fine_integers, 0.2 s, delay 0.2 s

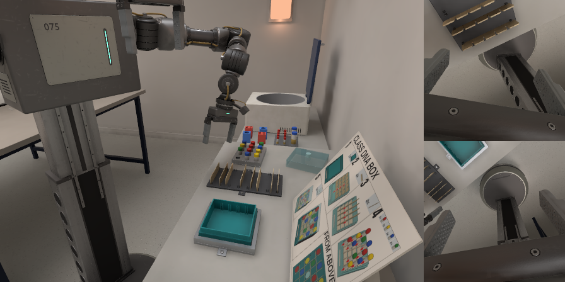R 457 7 1368, 0 0 -100, 0 -100 0, 110. L 336 340 1017, -6 -24 -97, -18 -95 25, 110. Base. Camera 895 -341 1391, -60 70 -39, 76 65 -3
45663,679,136788,31406,-2,2,11000,33619,34036,101663,28822,-2706,-588,11000,0,0,0

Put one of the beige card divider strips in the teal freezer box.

45662,674,136815,31415,-2,2,11000,34631,33358,101919,28036,-11539,51,11000,-1,0,1
